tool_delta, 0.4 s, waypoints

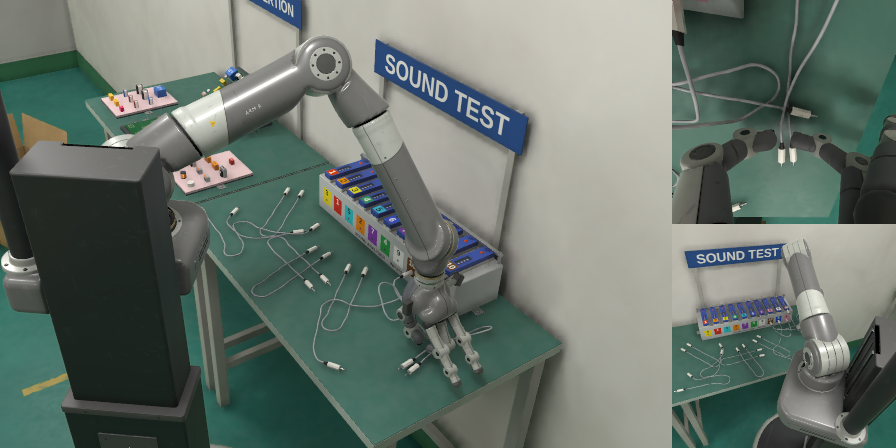R 208 1082 1113, 3 100 -4, 60 -5 -80, 16, tips 0 -21 158, 30 125 157, 0 18 160, -30 124 157. Base. Camera 1912, 1 57 82, 100 -1 0

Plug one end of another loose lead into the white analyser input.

R499499522500501500501t500501500i500500500m500500500r500500500 B500500500
